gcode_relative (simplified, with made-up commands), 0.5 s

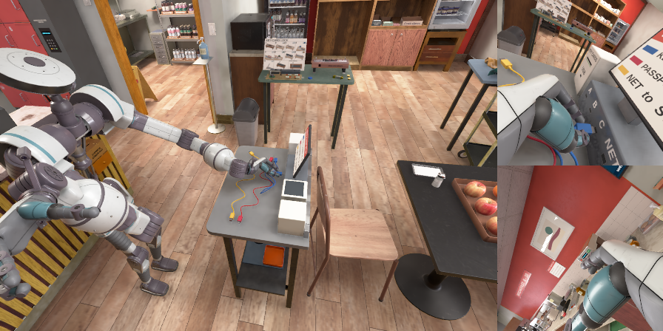R 607 -569 671, 99 -12 3, -13 -99 5, 119, tips 21 -14 152, 30 130 154, 6 130 155. L 877 323 69, 83 3 -55, 9 -99 8, 5, tips 21 -40 154, 24 -75 156, 9 -55 80. Base. Camera 993 -723 1023, -20 74 -65, 98 21 -6

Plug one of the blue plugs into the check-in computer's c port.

T2 G91 G1 X10.0 Y4.0 Z-5.1 A0.0 B0.0 C0.0 S0.0
